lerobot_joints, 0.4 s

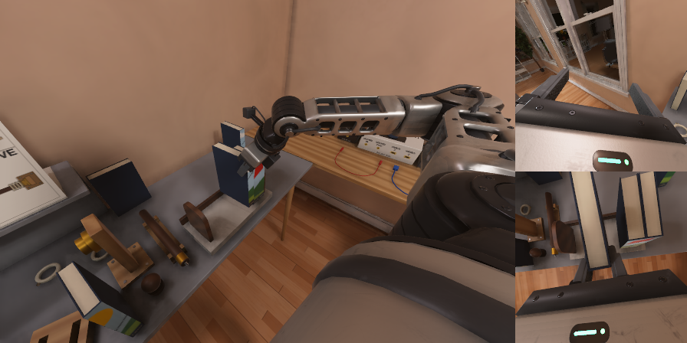R joints 87 82 -90 130 -111 62 39, 426 -287 1034, 51 14 -85, 25 -97 -1, 28. L joints 12 5 91 140 35 -72 125, 174 622 1144, 55 83 -7, 74 -52 -43, 110. Torso joints 473. Base. Head -40 40. Camera 105 -55 1355, 58 -50 -64, -65 -76 0
{"right_j1.pos": 86.6, "right_j2.pos": 81.9, "right_j3.pos": -89.7, "right_j4.pos": 129.5, "right_j5.pos": -111.3, "right_j6.pos": 61.6, "right_j7.pos": 38.7, "right_grip.pos": 25, "left_j1.pos": 11.7, "left_j2.pos": 5.3, "left_j3.pos": 91.0, "left_j4.pos": 140.3, "left_j5.pos": 34.6, "left_j6.pos": -71.6, "left_j7.pos": 125.5, "left_grip.pos": 100, "t1.pos": 472.8, "forward.pos": 0.0, "left.pos": 0.0, "turn_left.pos": 0.0, "pan.pos": -40.4, "tilt.pos": 40.1}

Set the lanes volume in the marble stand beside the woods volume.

{"right_j1.pos": 79.2, "right_j2.pos": 83.7, "right_j3.pos": -93.6, "right_j4.pos": 125.1, "right_j5.pos": -119.4, "right_j6.pos": 52.6, "right_j7.pos": 40.3, "right_grip.pos": 0, "left_j1.pos": 11.7, "left_j2.pos": 5.2, "left_j3.pos": 91.1, "left_j4.pos": 140.2, "left_j5.pos": 34.7, "left_j6.pos": -71.5, "left_j7.pos": 125.4, "left_grip.pos": 100, "t1.pos": 473.0, "forward.pos": 0.1, "left.pos": 0.1, "turn_left.pos": 0.0, "pan.pos": -40.4, "tilt.pos": 40.1}
